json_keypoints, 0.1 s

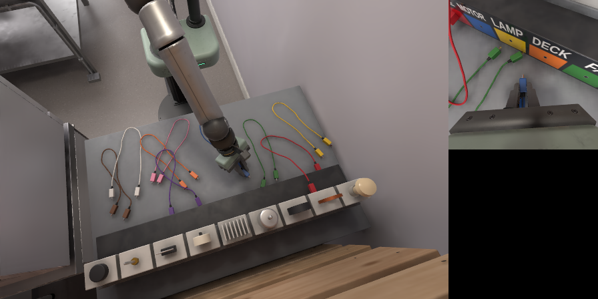R 675 136 27, 44 30 -85, 56 -83 0, 13. Camera 873 6 804, -35 10 -93, 29 96 0
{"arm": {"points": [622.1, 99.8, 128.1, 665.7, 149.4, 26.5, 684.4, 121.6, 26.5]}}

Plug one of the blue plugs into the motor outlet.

{"arm": {"points": [624.1, 124.5, 154.1, 674.9, 164.4, 52.5, 684.8, 146.5, 52.5]}}
